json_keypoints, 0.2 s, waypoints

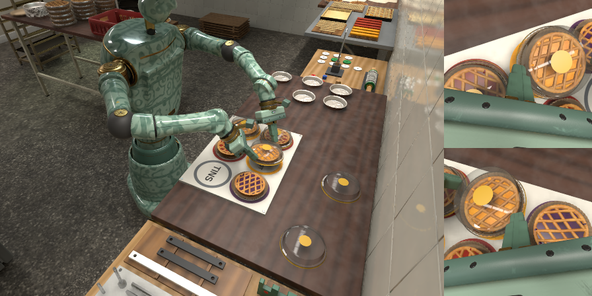R 680 -226 91, 60 28 -75, 49 -87 8, 0. L 713 -86 80, 42 -37 -83, -56 -82 9, 0. Base. Camera 904 -953 790, -33 68 -66, 90 44 0
{"right": {"points": [607.3, -259.5, 180.2, 674.9, -217.4, 89.9, 684.7, -234.7, 91.4]}, "left": {"points": [662.7, -41.0, 179.6, 707.0, -93.8, 80.9, 718.3, -77.4, 79.2]}, "base": [0.0, 0.0, 0.000]}

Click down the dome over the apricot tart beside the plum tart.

{"right": {"points": [609.4, -252.2, 198.0, 676.9, -209.2, 108.1, 686.9, -226.5, 109.5]}, "left": {"points": [660.3, -48.4, 162.5, 704.0, -102.3, 64.2, 715.4, -85.9, 62.3]}, "base": [0.2, 0.2, 0.000]}
